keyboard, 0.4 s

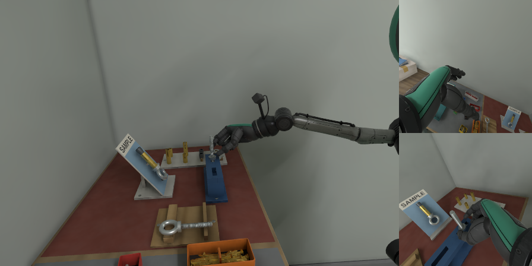R 32 305 711, -76 55 -33, -41 -2 91, 20, tips 15 22 124, 16 71 125, 6 44 74, -10 40 66, -22 39 59. L 128 -170 146, -53 60 60, 78 8 62, 96, tips 15 12 123, 21 -106 124, 4 -106 125, -13 -107 122, -28 -104 102. Base. Camera 398, -2 33 94, 100 7 0

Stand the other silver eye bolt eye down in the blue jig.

R> d17 r34 s13 i8 q8
